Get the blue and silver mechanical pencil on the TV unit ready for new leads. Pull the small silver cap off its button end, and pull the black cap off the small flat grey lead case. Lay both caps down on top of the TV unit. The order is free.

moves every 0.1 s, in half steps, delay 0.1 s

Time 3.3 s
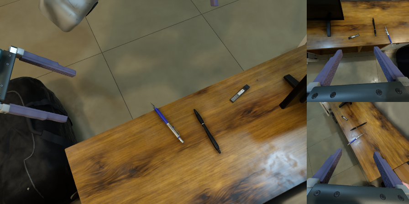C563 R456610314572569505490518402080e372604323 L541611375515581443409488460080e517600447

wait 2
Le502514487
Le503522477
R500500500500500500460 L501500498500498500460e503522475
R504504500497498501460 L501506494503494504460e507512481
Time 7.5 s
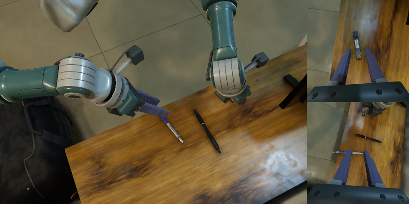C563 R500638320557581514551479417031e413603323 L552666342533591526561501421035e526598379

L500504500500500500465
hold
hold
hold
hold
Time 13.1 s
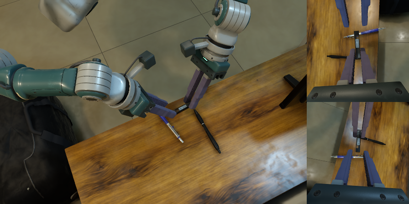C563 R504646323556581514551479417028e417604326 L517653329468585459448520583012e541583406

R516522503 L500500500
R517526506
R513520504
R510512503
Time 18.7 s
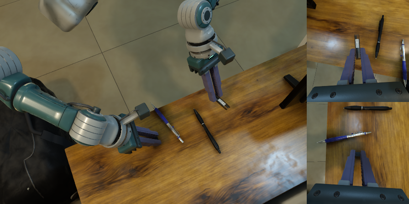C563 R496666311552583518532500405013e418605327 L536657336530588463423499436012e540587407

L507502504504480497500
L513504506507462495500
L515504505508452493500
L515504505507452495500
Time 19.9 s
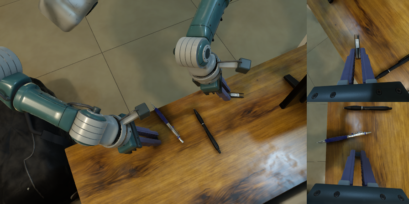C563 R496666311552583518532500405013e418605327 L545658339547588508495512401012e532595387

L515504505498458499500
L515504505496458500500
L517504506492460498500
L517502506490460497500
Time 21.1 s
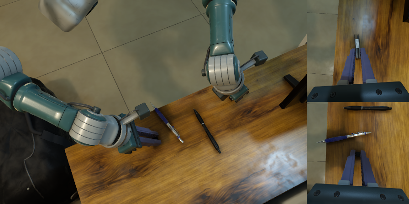C563 R496666311552583518532500405013e418605327 L552665342536590524556500417012e527598381

hold
L500502500
hold
hold
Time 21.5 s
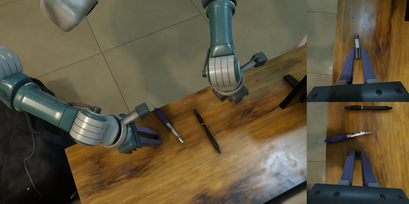C563 R496666311552584517532500405015e418605327 L552666342535591524556500417015e527598381

hold
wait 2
R501500498 L497492501
R499498497 L495480497500500500508
R497492496 L488464492499506502500
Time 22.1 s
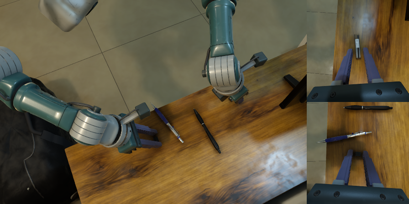C563 R496666311552584517532500405026e418605327 L552666342535591524556500417026e527598382

R496484498 L478460489500514504500
R494478499 L462468486498530508500
R491476500502498501504 L445480484499542511500
R484472497502496501500 L436492484499552511500
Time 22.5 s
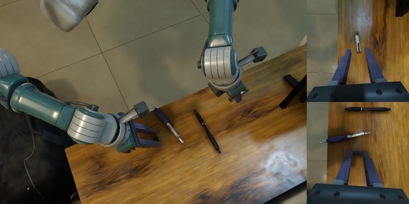C563 R496663310551584517532500405026e416605326 L547659340534592519547501412034e529596383

R481468493500494500500 L433496482499558511500e509496513
R476466490499492502500 L434498481497558510500
R474466489499490502500e484494488 L432498480496560507500
R469466487499486502500 L431498482496560504500
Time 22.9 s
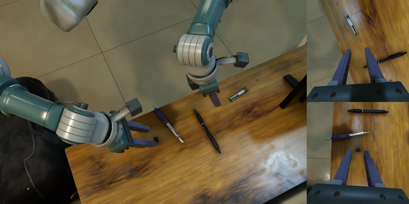C563 R492657309550584519535500406030e412604323 L534657336533594505510502401034e531596386

R462468486499484502500 L431498482496560503500
R464470487499484502500 L431498482496558500500
R467472486499486502500 L432498480496558498500
R474478489499488502500 L433498482496558496500
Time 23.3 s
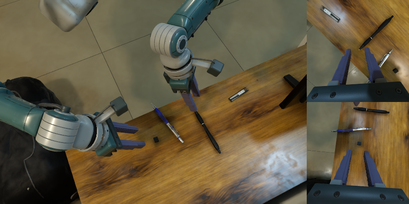C563 R485650306547585523544500410030e409602320 L520657332530595489469499405034e531597387

R479482494499490502500 L434496481494558495500
R485488495 L433496482493558492500
R489492495502496501500 L439498483494552490500
R495496497502498501500 L453498488495540491500
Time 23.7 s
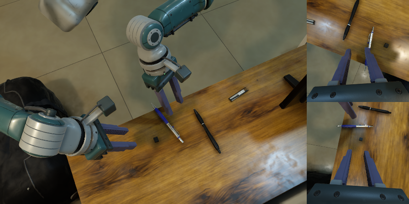C563 R481647305545586526550500414030e406600318 L508656329527593476437498422034e529598385

L469498491496528494500
R502500501 L487498496
L496500498
L500500500500500500500
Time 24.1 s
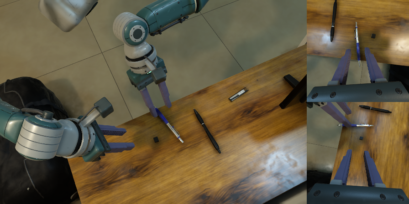C563 R480646304544586527551501414030e406599318 L500656327525591466419500441034e528599383

hold
hold
L502510496
L505518494
L508532488
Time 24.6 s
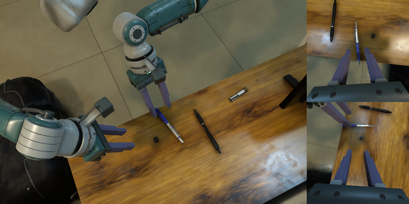C563 R480646304544586527551501414030e406599318 L500656327525591466419500442034e527599383

L512540486
L511542487
L509534491
L505522494
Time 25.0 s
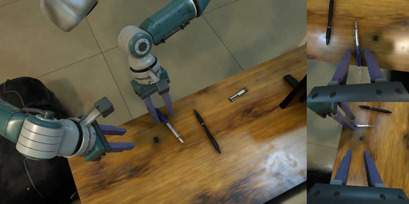C563 R480646304544586527551501414030e406599318 L502664324525591466419500441034e526601383

L502512496
hold
hold
L501506498500500500466
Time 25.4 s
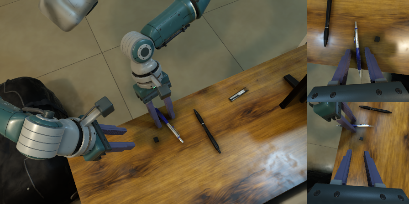C563 R480646304544586527551501414030e406599318 L502666323525591466419500441034e525602383

hold
hold
hold
hold
hold
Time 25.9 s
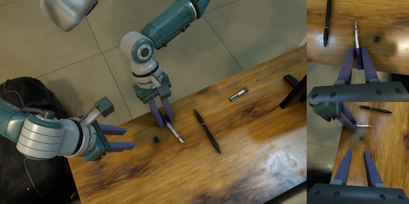C563 R480646304544586527551501414030e406599318 L502666323525591466419500441016e525602383

hold
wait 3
R500500504500500500497 L500496500500500500507
R502500510 L497486501500502500500
R505500516 L496472503502506501500
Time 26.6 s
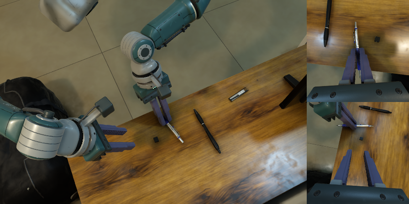C563 R480646305544586527551501414030e406599318 L502666323525591466419500442009e525602383

R508500520 L498464504504512500500e515476496
R509500522498500499497 L497468501508526502500e519470498
R507500521 L498478499510540503507e521470503
R505500516 L495488497511550505500e522470509
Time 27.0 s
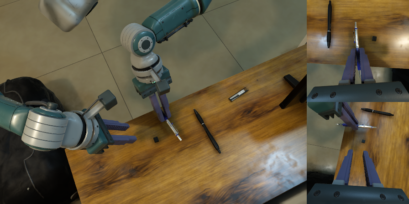C563 R481646308544586526551500414025e406601318 L502660324521592466414501449009e528598383

R505502513 L495492497511554505500
L497492496509556504500
R501500503 L496492496506558505500
L496492496502558505500
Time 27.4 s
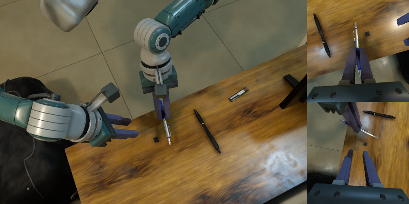C563 R482646311545586526551500414025e406602319 L501658323506595468401501484009e532592384

L496494496499558506500
L497494496497558505500
L497494496497558505500
L496494496495558506500
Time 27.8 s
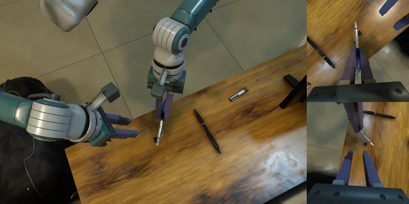C563 R482646311545586526551500414025e406602319 L500657322489595469403497524009e535589387

L496494496492558507500
L496492496488558507500
L497492496486556506500
L496494498485554508500
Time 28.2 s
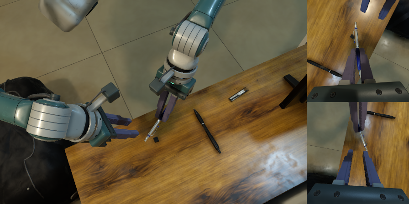C563 R482646311545586526551500414025e406602319 L499655321473592472420495560009e536587388

L496494498485550508500
L496496498487538505500
L497498496490526502500
L498500499495514502500
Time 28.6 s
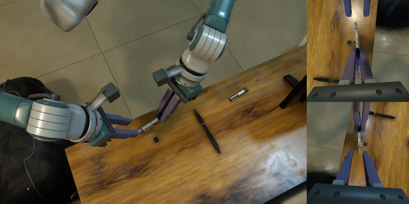C563 R482646311545586526551500414025e406602319 L499654321459588474444499583009e536588389

hold
hold
hold
R504508502 L500500500500500500490
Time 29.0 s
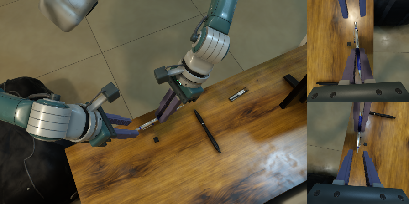C563 R482646311545586526551500414025e406602319 L498654321457587474449500586009e536588389

R508516506
R512526508
R513528509
R511524505
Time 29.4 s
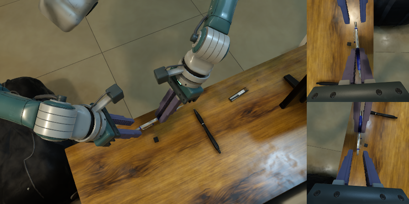C563 R484650312544586526551500414025e407603320 L498654321457587475449500586009e536588389

R507514504
hold
hold
hold
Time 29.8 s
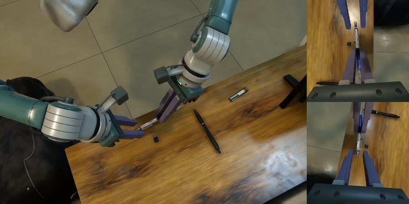C563 R485652313545586526551500414025e408604321 L498654321457587475449500586009e536588389

R500500500500500500475
hold
hold
hold
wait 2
